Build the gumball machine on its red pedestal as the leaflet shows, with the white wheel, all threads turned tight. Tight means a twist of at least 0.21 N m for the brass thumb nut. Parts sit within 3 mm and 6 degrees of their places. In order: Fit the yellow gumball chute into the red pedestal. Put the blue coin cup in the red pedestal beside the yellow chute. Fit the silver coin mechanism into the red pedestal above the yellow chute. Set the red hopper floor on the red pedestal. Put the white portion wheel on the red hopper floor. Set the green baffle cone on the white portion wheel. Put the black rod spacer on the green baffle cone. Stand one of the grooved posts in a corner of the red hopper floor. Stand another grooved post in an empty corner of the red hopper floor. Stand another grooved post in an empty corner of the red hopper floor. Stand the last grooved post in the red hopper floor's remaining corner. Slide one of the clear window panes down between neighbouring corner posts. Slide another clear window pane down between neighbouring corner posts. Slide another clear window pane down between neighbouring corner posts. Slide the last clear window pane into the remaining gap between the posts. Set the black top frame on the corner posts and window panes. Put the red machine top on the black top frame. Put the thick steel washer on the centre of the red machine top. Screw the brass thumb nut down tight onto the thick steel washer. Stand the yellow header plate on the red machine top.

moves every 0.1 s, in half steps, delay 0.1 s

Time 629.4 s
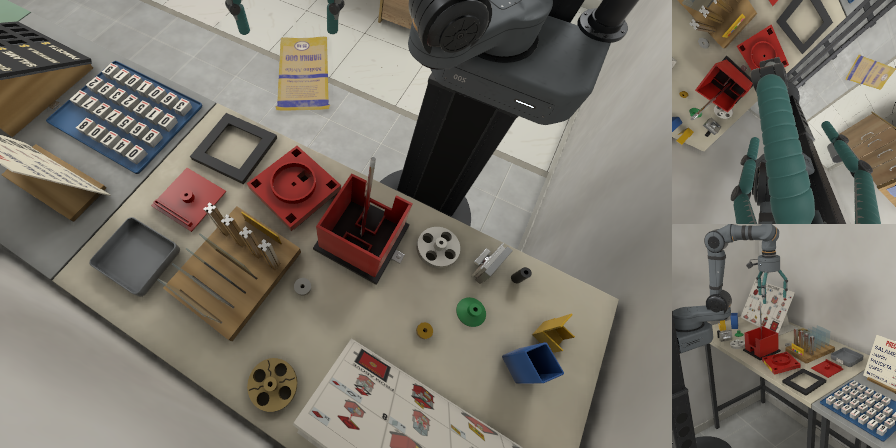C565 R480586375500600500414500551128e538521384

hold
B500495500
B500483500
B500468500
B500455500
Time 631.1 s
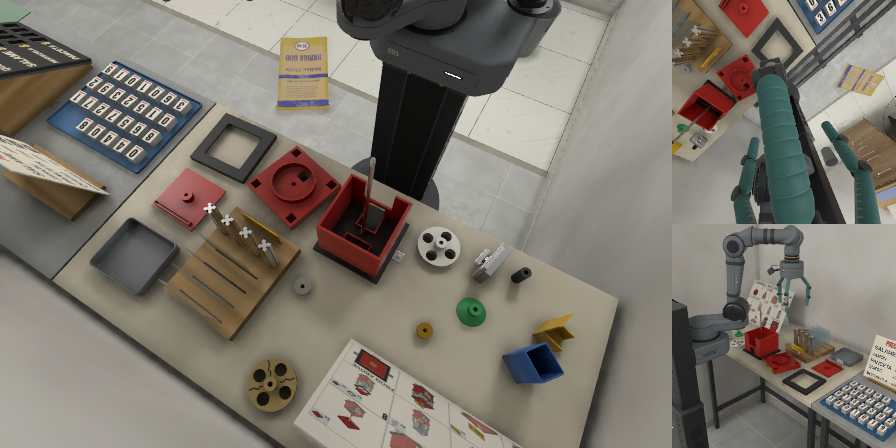C565 R449586394500600500414500551128e508521403

R505496497500498500460
R510484494499492502460
R520472487499484502460
R543474473497476503460
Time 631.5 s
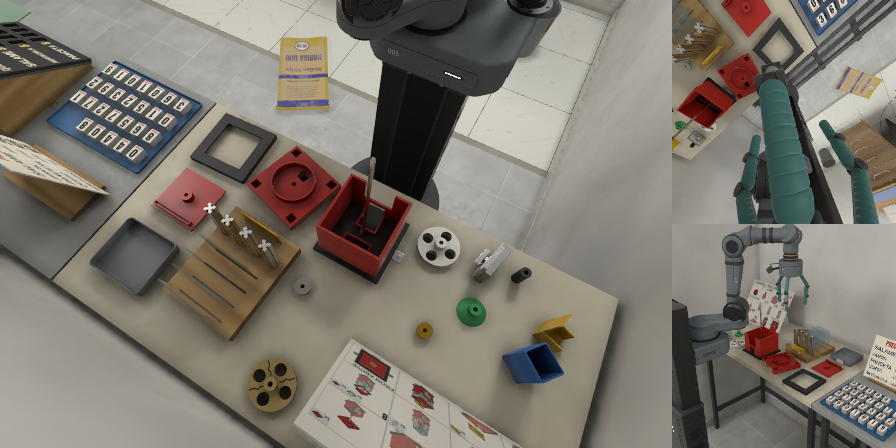C565 R452582392499600499411499546113e510521403

R563484460496470505460
R576496453498466506460
R576506453499466504460
R559510461498474501460e559506481
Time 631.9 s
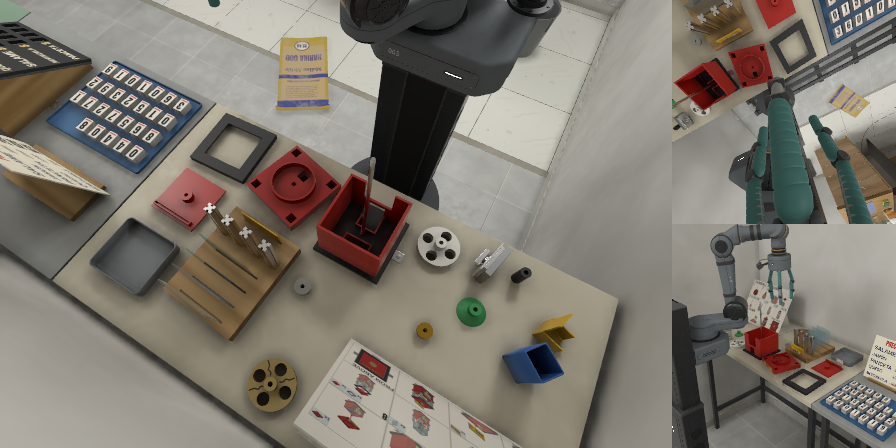C565 R467581383494600497403495523077e525522405

R542508470498482501460e556502449
R536508475499484502468e551500444
R536508477499484502500e546500455
R546510471499480502500e558500458
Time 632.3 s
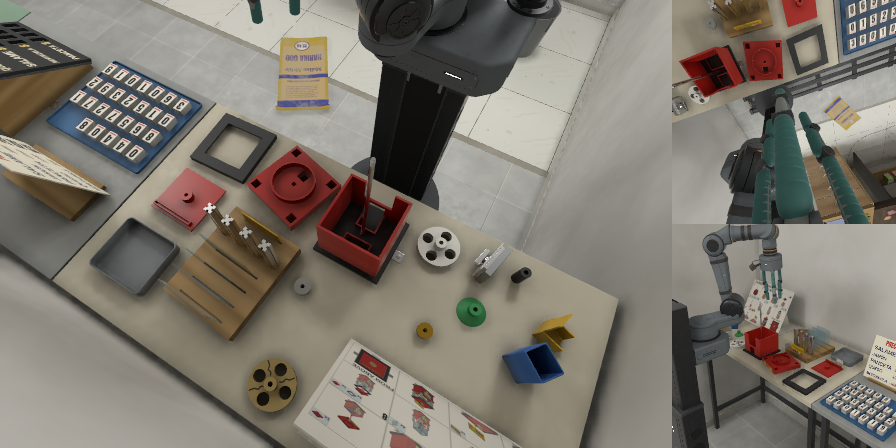C565 R477583376493600494400493507037e537522395

R563514462501472504500e575498461
R576520451500466506500e587500473
R581522450500466508500e587500487
R578522453500466508500e582500503
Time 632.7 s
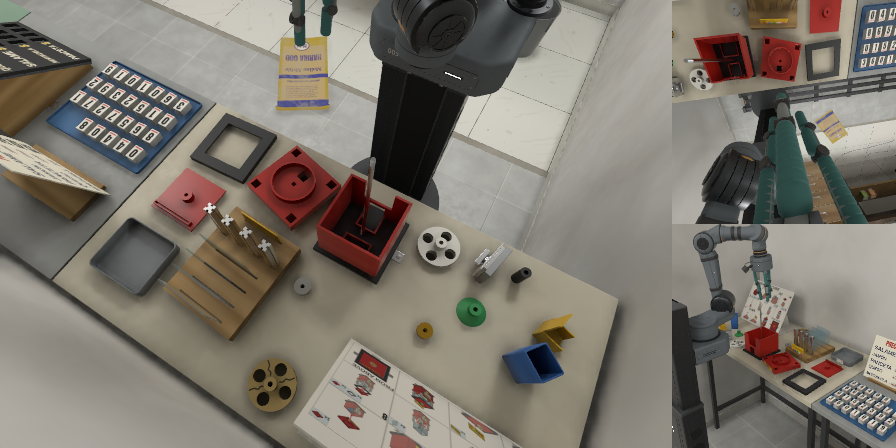C565 R491587367490599492402489485036e555522389

R576522453500466508500e573500514
R576524453500466506500e564498522
R576524451502464507500e554496528
R576526451502464509500e547496532
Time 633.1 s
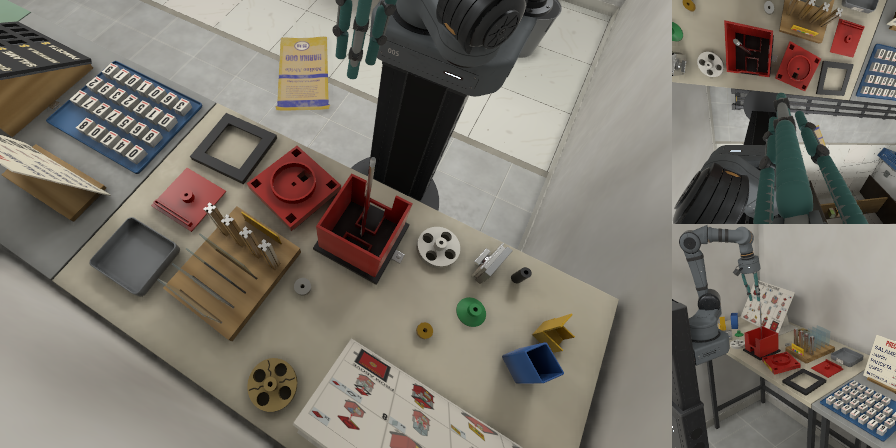C565 R508592356487599490410484460036e569522393

R576526453500466508500e540496534
R576526453500466508500e531496532
R574526450502466509500e521496527
R576528451502466509500e515498521
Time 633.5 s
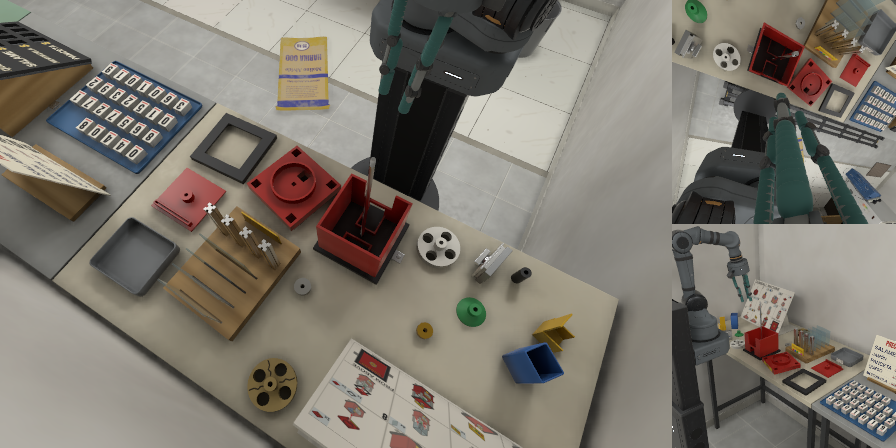C565 R525599345483598487425479438036e576521400

R576528451501464511500
R574528452501464511500
R574530452502466509500
R574530450502466509500
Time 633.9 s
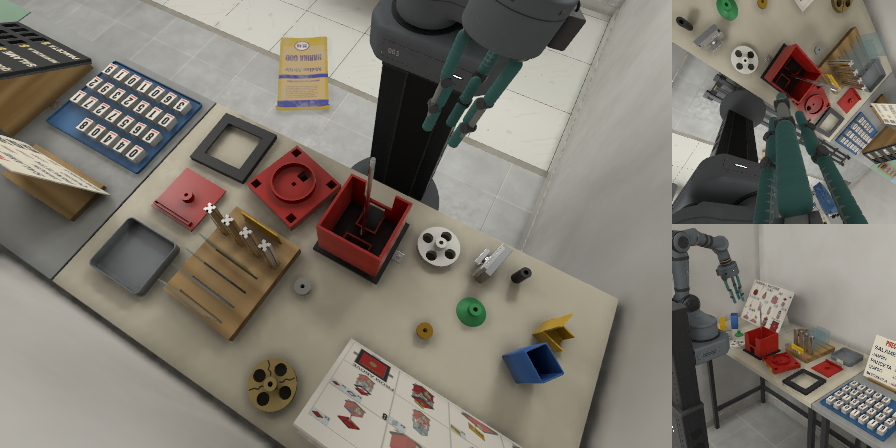C565 R543606333478596484449475418036e577521400

R572530450502466509500
R572530452504466509500
R572532452504466509500
R572532452504466509500
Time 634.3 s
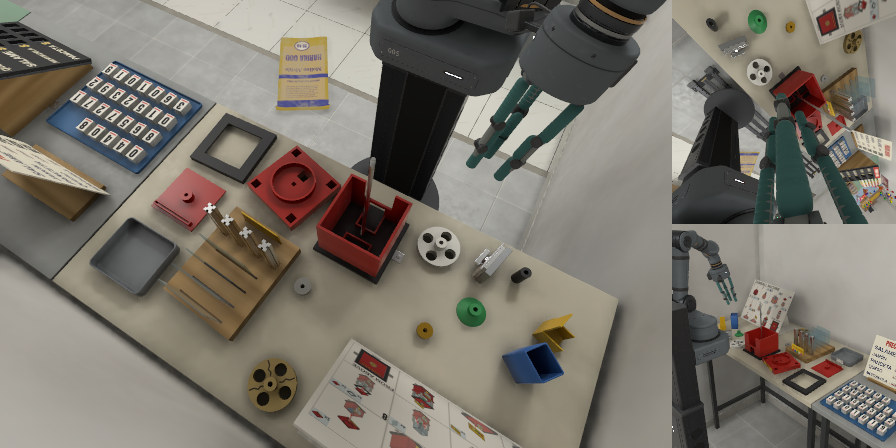C565 R557612324475595482470475408036e579522393

R572532452503466511500
R570534451503466511500
R571534449503466511500
R571534449506466510500
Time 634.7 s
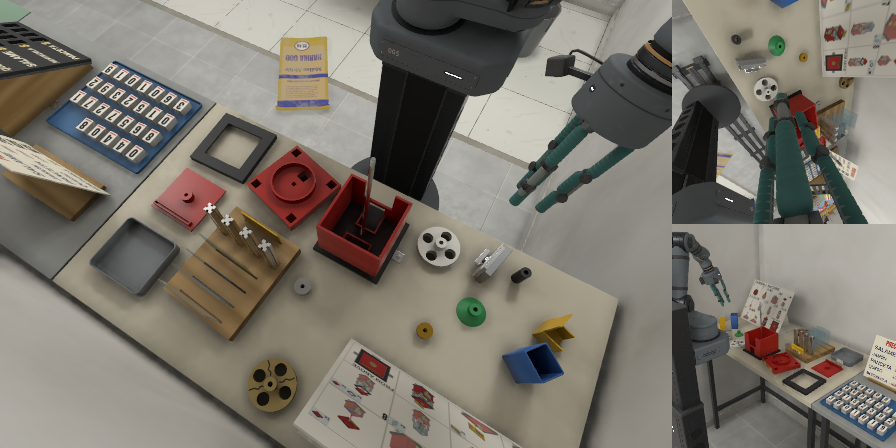C565 R573620313471593478498477403036e586526382

R568536451506468510500
R566538450505468512500
R567538448505466512500
R567540448507466512500
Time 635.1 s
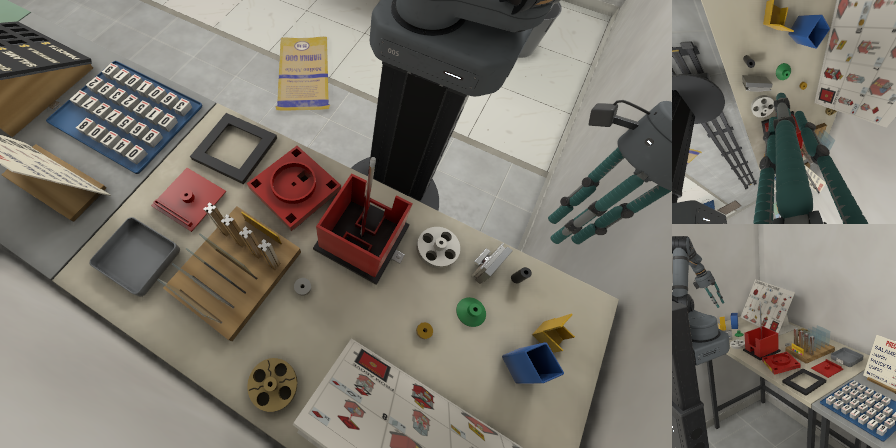C565 R591630300468592476527484405036e595533369

R562542449507468512500
R558546448507468512500
R555550447507468512500
R546554449505470512500
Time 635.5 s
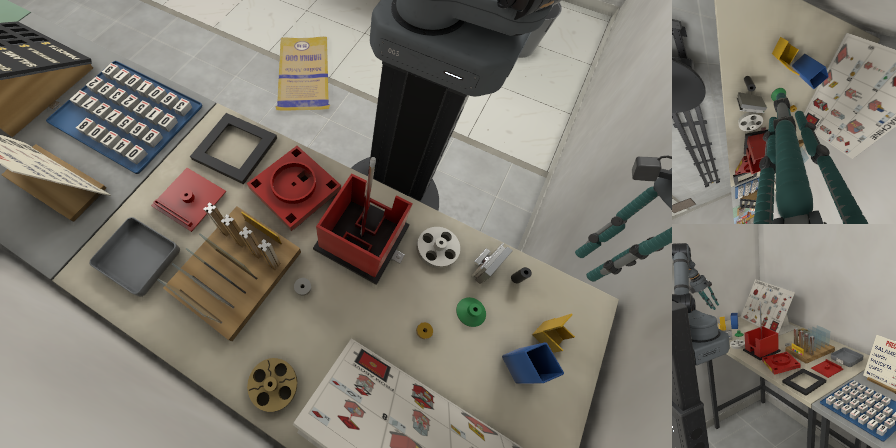C565 R603639290465590474548493412036e605545357

R532556453505472512500
R514550465504478507500
R496540476503486503500
R489524487
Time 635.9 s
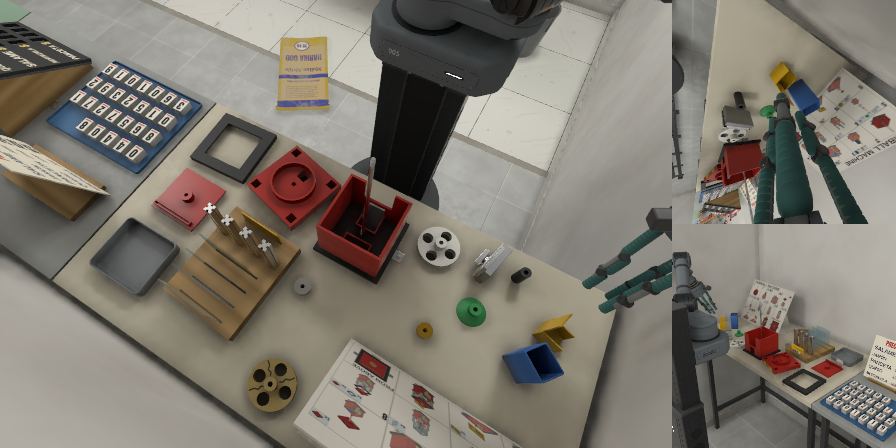C565 R607650283463588472561501421036e610556349

R493510494
hold
hold
hold
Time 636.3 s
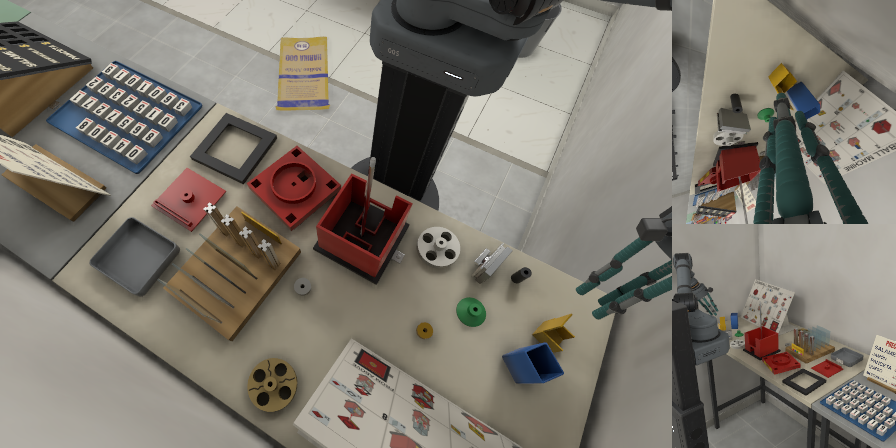C565 R606651282463589471562500421036e609556348

hold
R498500499499500502500
hold
hold
hold
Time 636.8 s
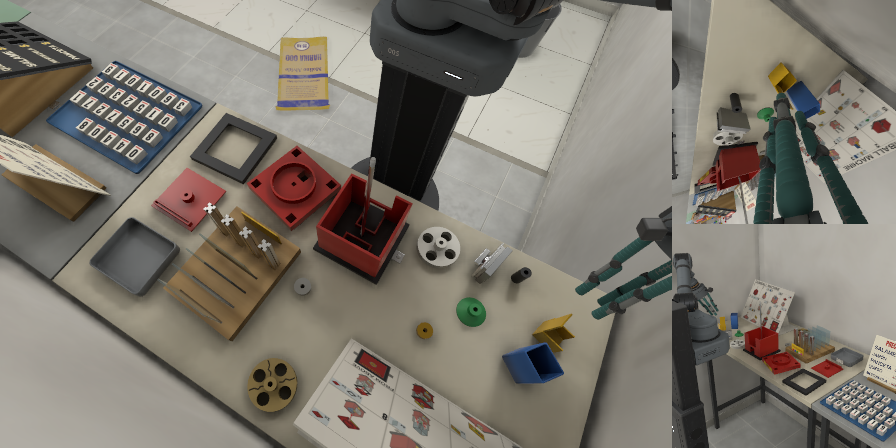C565 R606651282463588471562500421036e609556348

R488510490501498498492
R476524481501496498500
R471540479
R478548481e494532484
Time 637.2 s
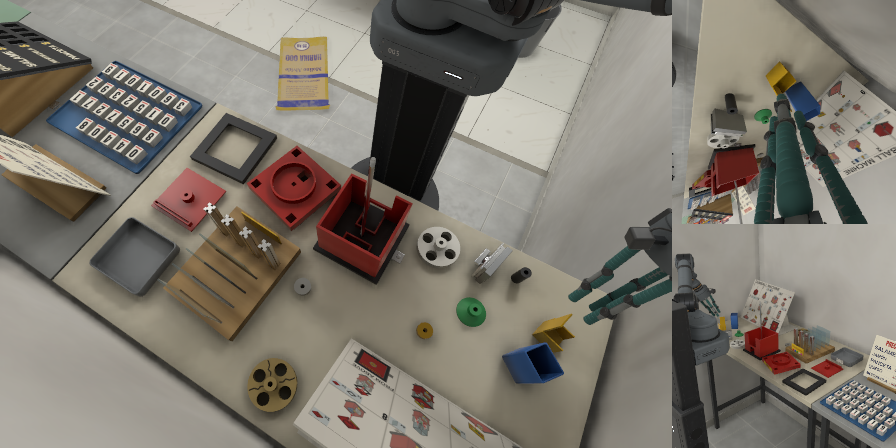C565 R602657279464589471563500422028e607559345

R485540485
R490528491
R493516494
R497506497
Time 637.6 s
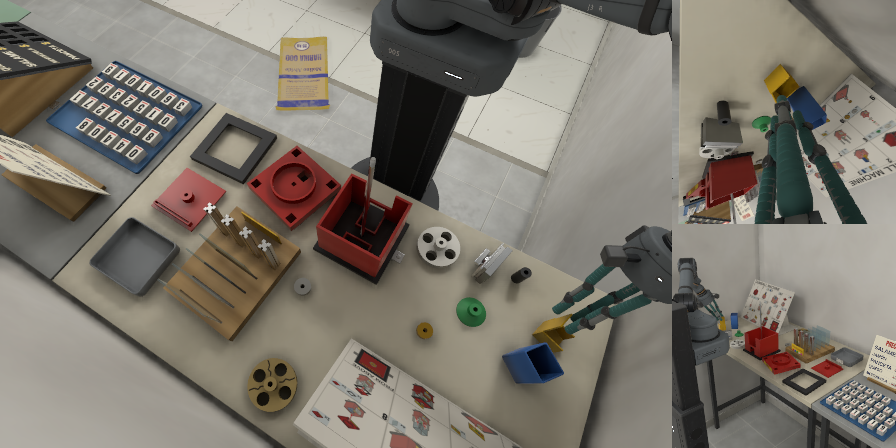C565 R599664277464589471563500422028e607564342

hold
R500498500498500499472
hold
R500500500
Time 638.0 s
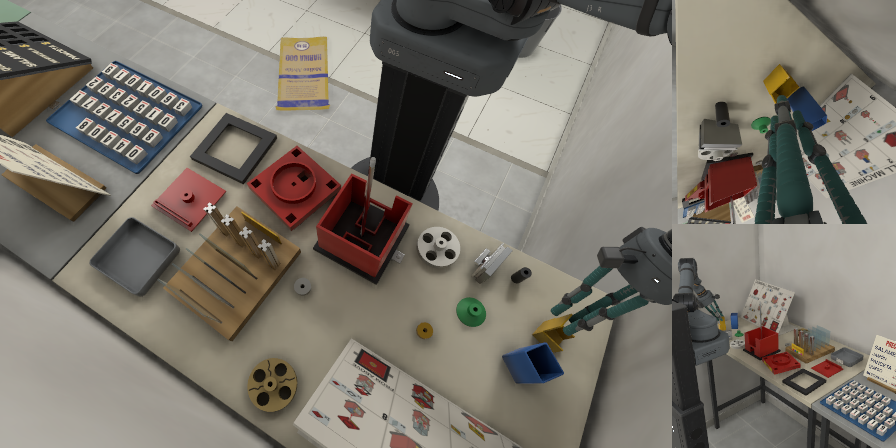C565 R599663276464588470563499422023e606564343

hold
hold
hold
hold
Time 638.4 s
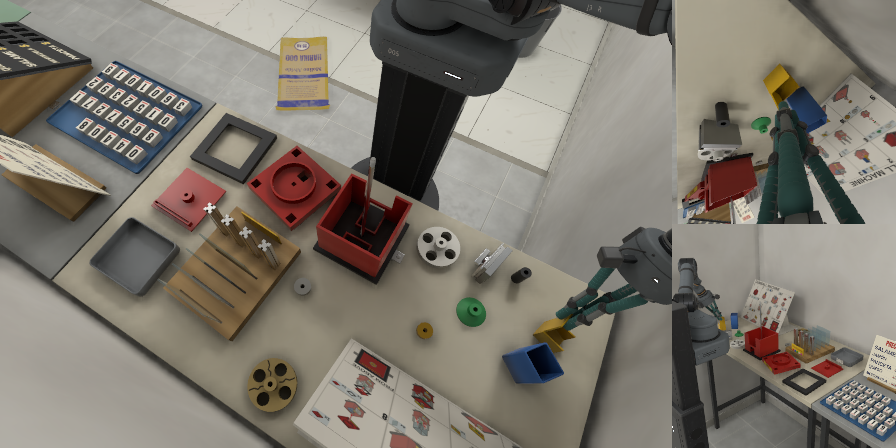C565 R599663276464588470563499423008e607564343

hold
hold
hold
R499478502499504498500
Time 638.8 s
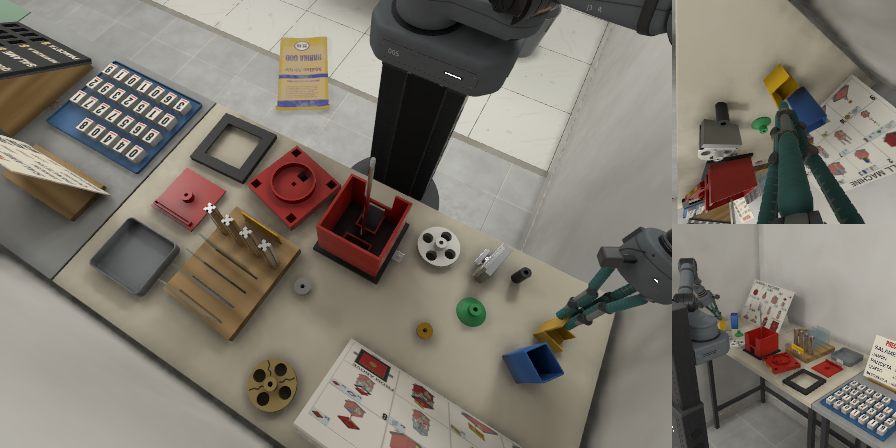C565 R599664276464588470563499423007e606564343

R499456504496512493500
R492446512490530485500
R485444523484546477500
R481444532483554470500
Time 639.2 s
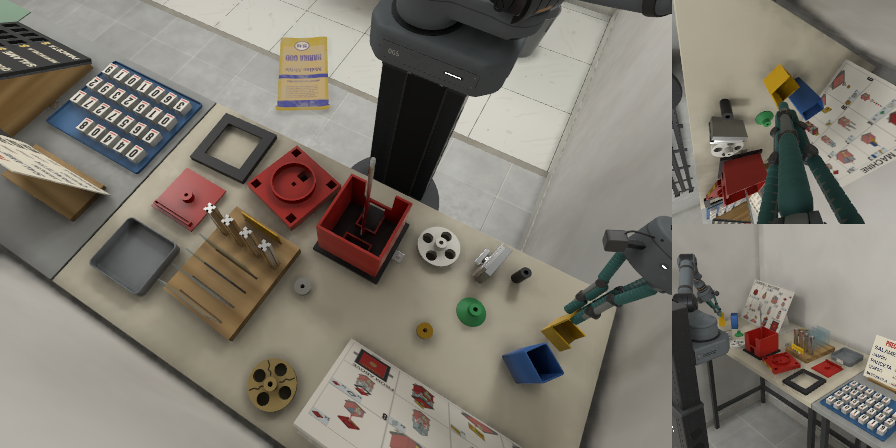C565 R598653279468590470545486412007e603554348

R475446539484558468500
R468450541485558471500
R465454542485558471500
R465458544488560470500
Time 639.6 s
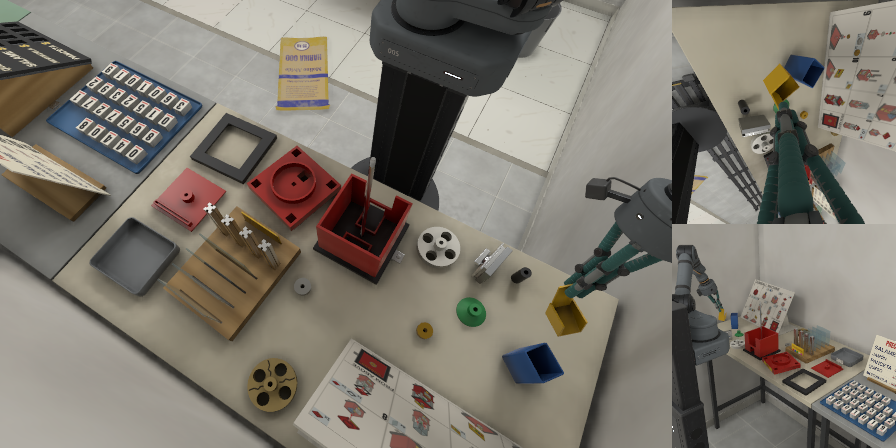C565 R590640289478593470491467406007e595541359

R462462545490560470500
R460464547492560471500
R458466546492560471500
R456468546494560471500
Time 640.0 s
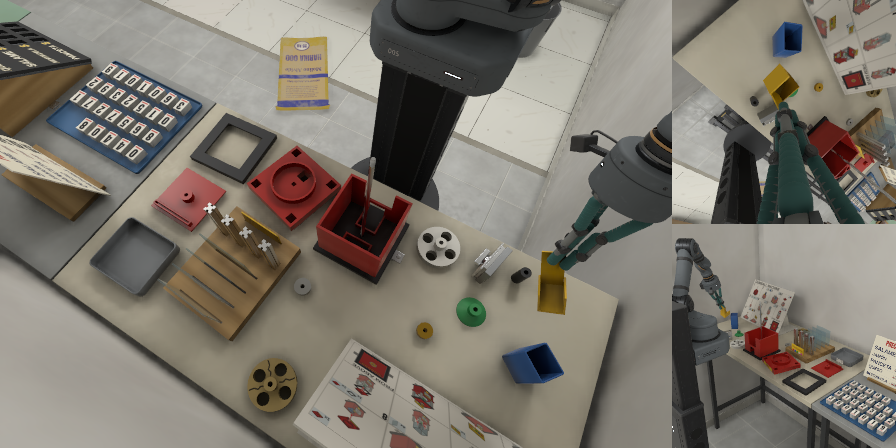C565 R583633298486594470448468421007e587532370

R454470545496560470500
R453472543496560470500
R451474542498560470500
R450476544500560471500
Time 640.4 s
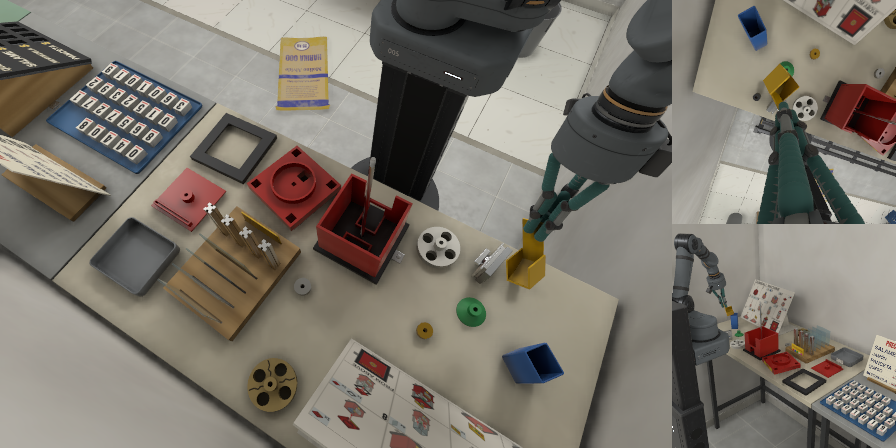C565 R571625309496596471409485460007e579526381

R448478543500560471500
R449480542502560471500
R447482541504560472500
R445484540506560471500
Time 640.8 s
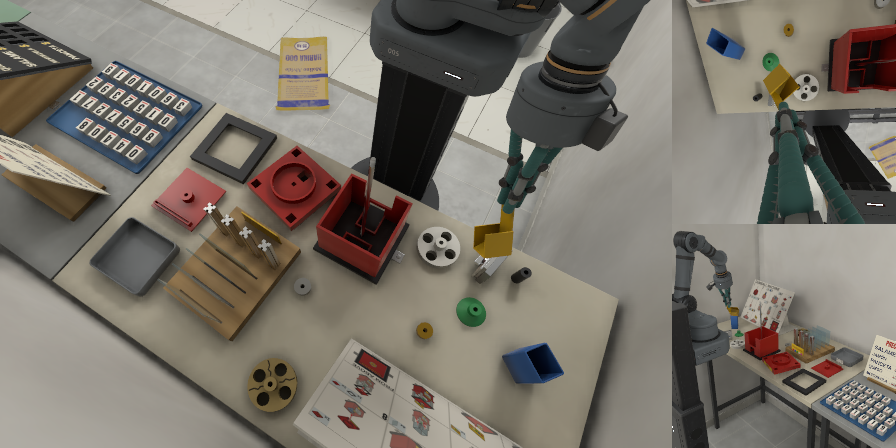C565 R561621317504596472400504500007e574523388

R443486538506560471500
R442488537508560471500
R440490537510560472500
R440492535512560472500
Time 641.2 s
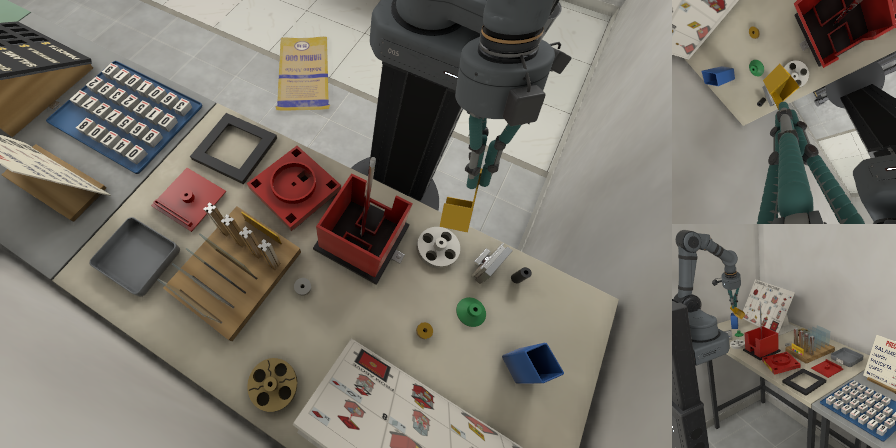C565 R548618326513595473414525545007e569522390

R439494533512560472500
R437498532514558473500
R437500530514558473500
R436504528516560473500
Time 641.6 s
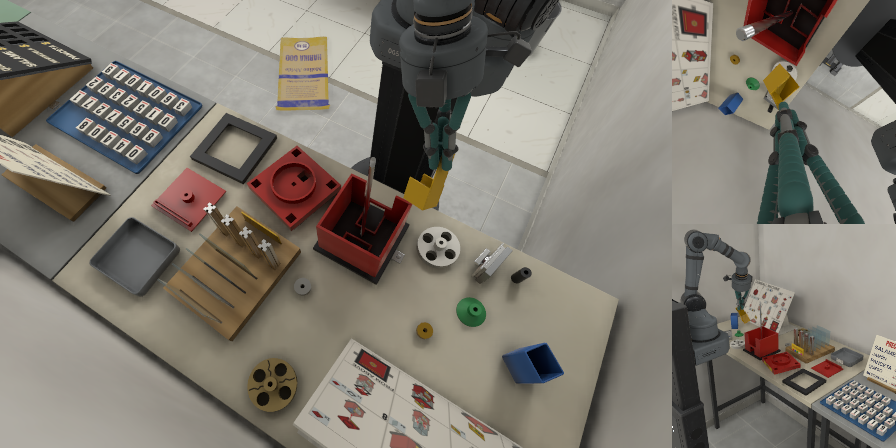C565 R534618333522594474451534580007e560522385

R435506525518558472500
R433510523518558472500
R432514518520558474500
R436520513522556475500
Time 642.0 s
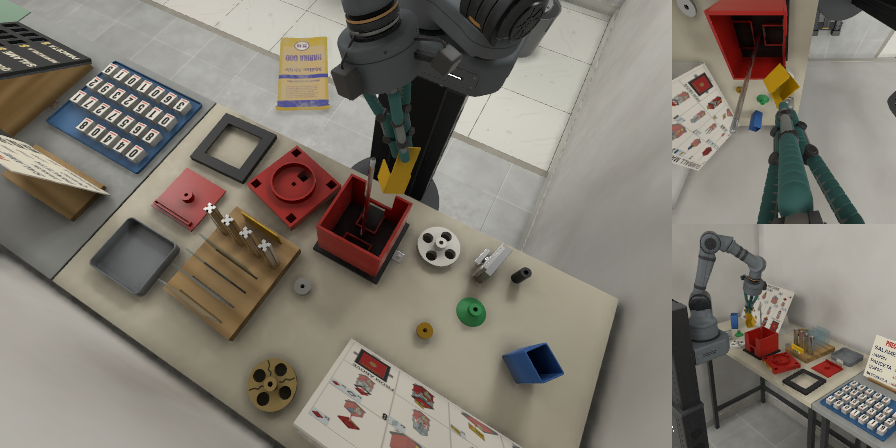C565 R519620338531592475499527596007e544524380

R440528508522556473500
R451536497522554475500
R466538486519548478500
R488532482515536485500
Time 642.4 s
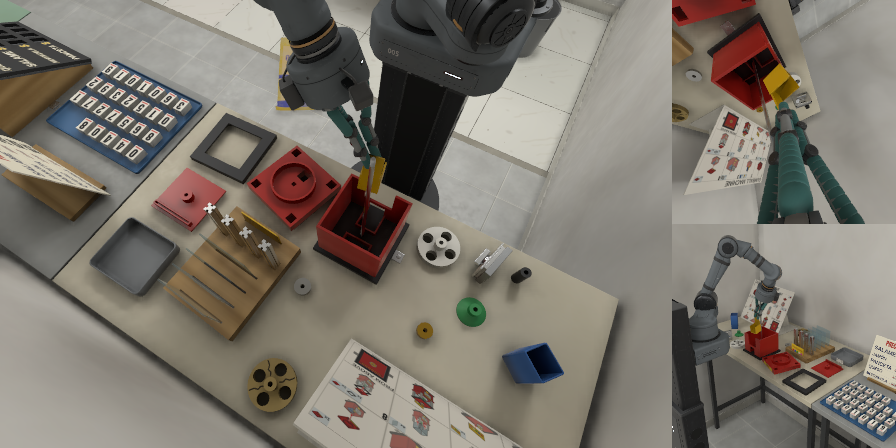C565 R508627338539589476541507591007e526530374

R504522485511524491500
R507510491505512497500
R503502497502504501500
hold
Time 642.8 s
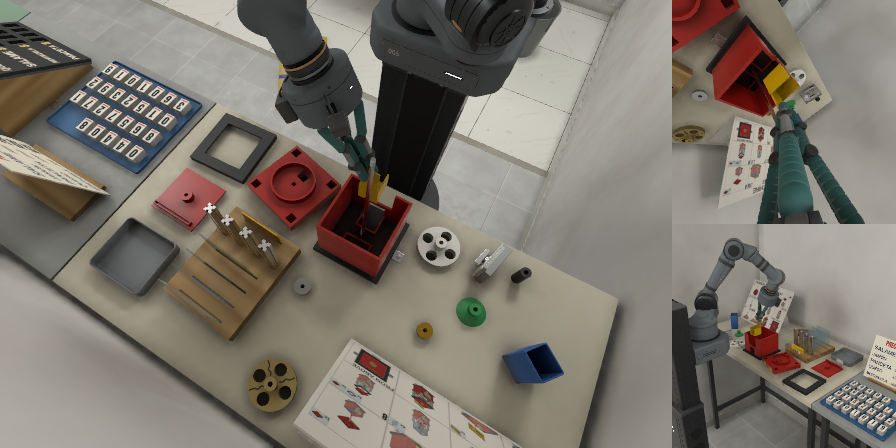C565 R509630336540588476552500586007e524531372

hold
hold
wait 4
R498520491497502497500
R496544484496502493500
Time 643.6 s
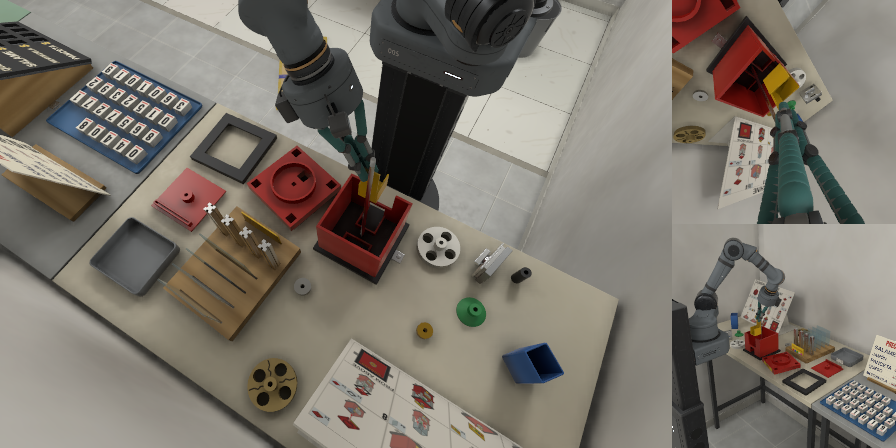C565 R508631336540588476552500586007e523532372

R492560485494502490500
R490568491494502492500
R494566498493502494500e455548491
R501558502495500496500
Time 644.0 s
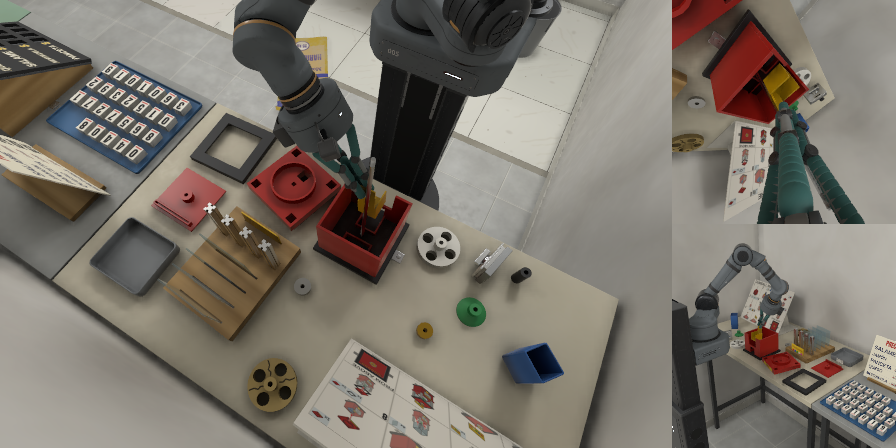C565 R507645333547584472552499585007e511542368

R507548504498500499500
R509536505
R505524504
R503514503
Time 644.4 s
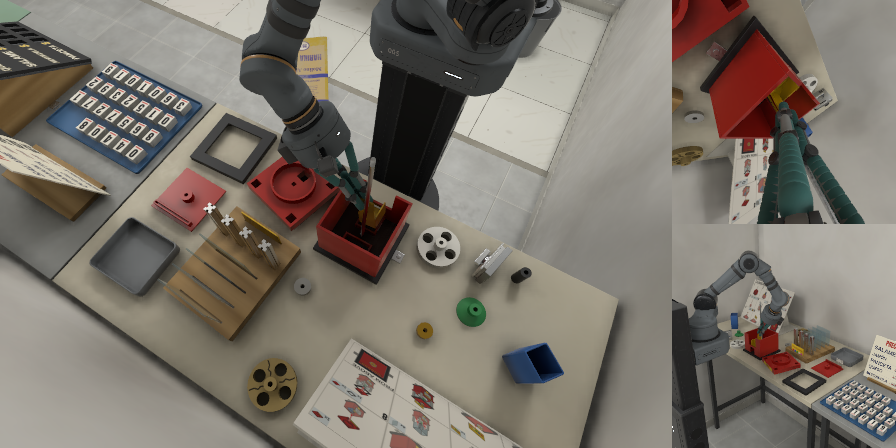C565 R508655334548583470553500585007e507547368

R500510500
R500510500
R495506503
R493502504
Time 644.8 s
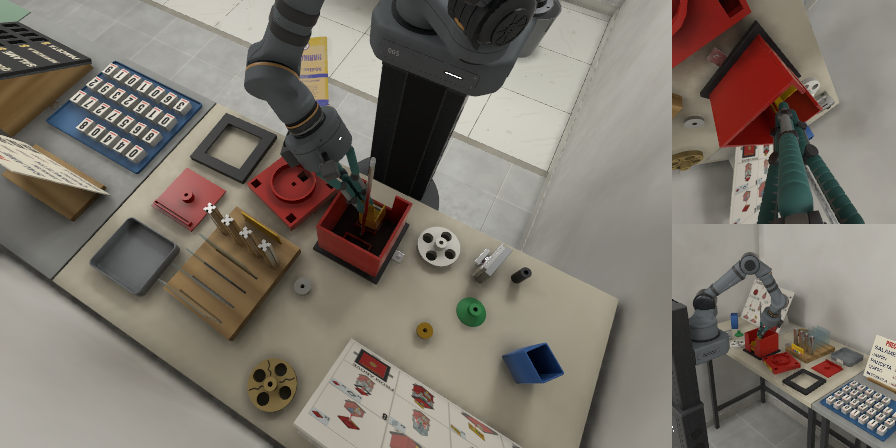C565 R509657334548583470553500585007e506548367

R501504498504500507500
R510506493508500515500
R508504494507500512500
hold
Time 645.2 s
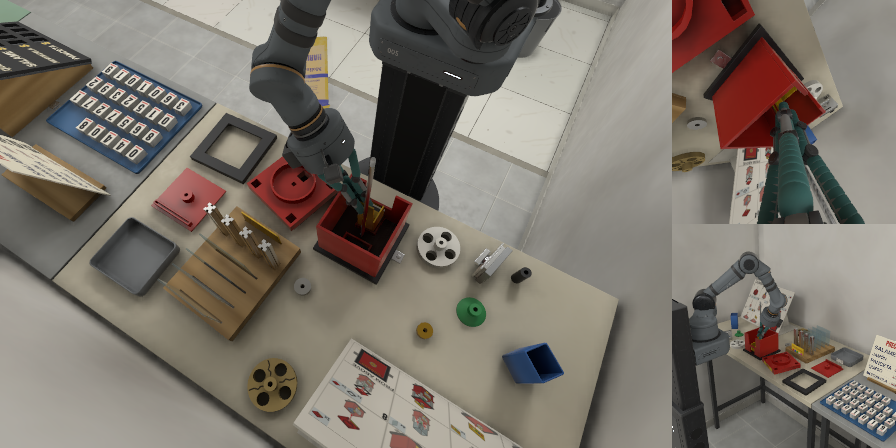C565 R509658333542587474552501585007e511546366

hold
hold
R502506499502500501500
R505510497503500503500
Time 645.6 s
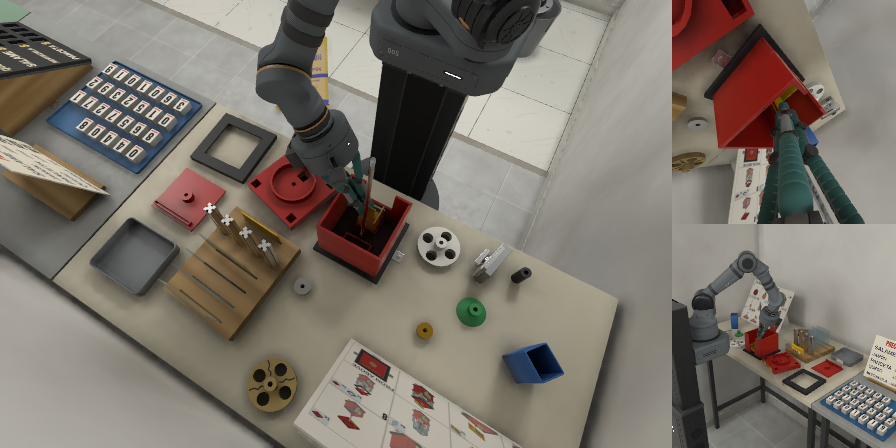C565 R509658333542587474553500585007e511546366

R503510497
R503508497501500502500
hold
hold
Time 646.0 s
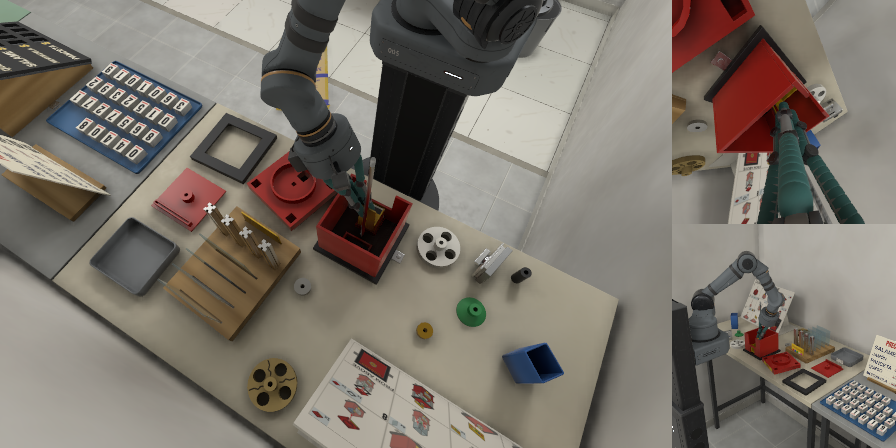C565 R510660333540588475553500585007e512547365

R501502496
hold
R501502496498500499510
R501500496500500500507
R501500496500500500500
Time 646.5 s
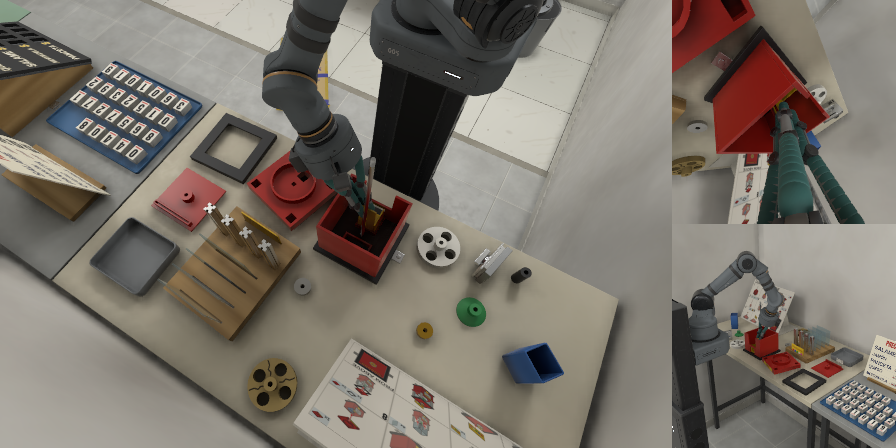C565 R510660333540588475553500585008e512547365

hold
R501498498
R493482502
R483462508500500500508
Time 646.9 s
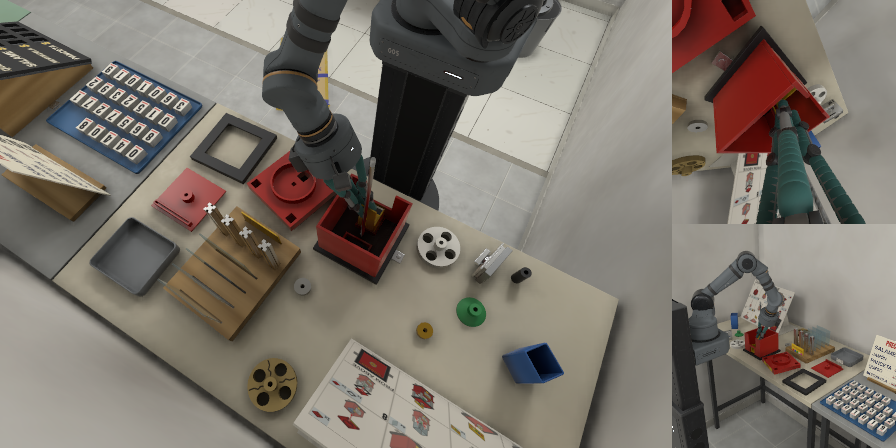C565 R509660333540588475552500585013e512546365

R477448514
R483444516
R516442517
R554444515
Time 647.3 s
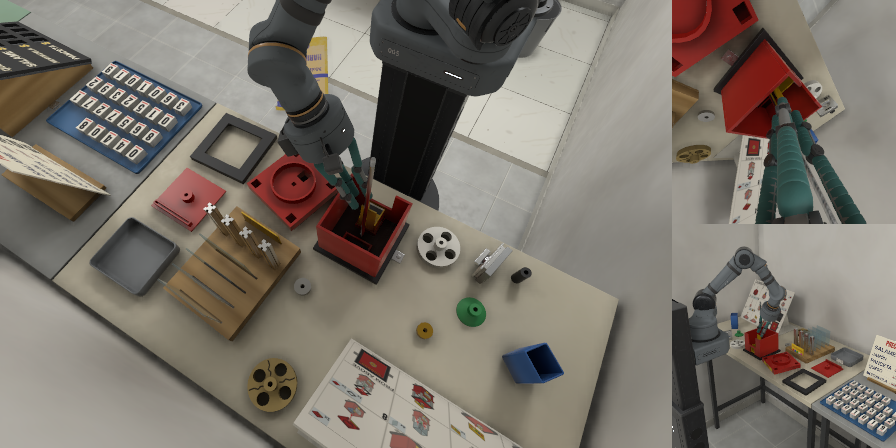C565 R506648336539589475553500585022e517538370

R584458505
R598474490
R600484478500494500500
R595492473499486504500
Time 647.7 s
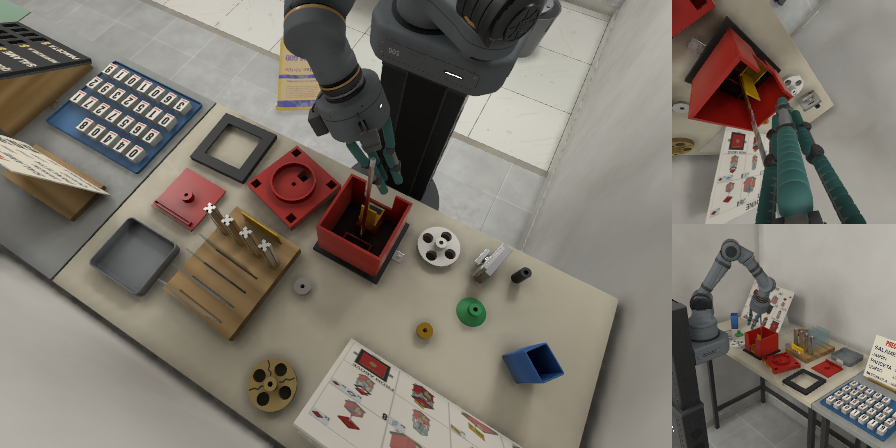C565 R525640336539589475552501585022e534530372

R593496466500478508500
R589498459499472510500
R585500451499470512500e565508483
R578502445499468512500e557508477
